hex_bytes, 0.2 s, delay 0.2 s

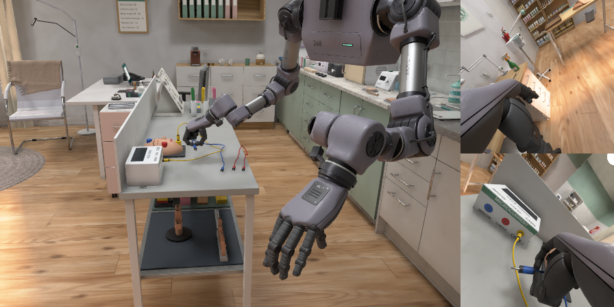R -150 478 1472, -14 98 14, -99 -15 2, 0, tips 15 37 108, 21 53 109, 5 44 66, -12 41 58, -27 38 53. L 122 375 555, 0 100 0, 84 0 55, 96, tips 15 12 123, 26 -105 124, 5 -106 125, -16 -106 122, -40 -102 103. Base. Camera 559, 0 33 94, 100 -1 0

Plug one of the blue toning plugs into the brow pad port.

68EA138306CC5ED794FFF80A80D80080C7EF80180080D7F6800800800800800800800800800800800800000800800800800800800800800800800800800800800800800800800
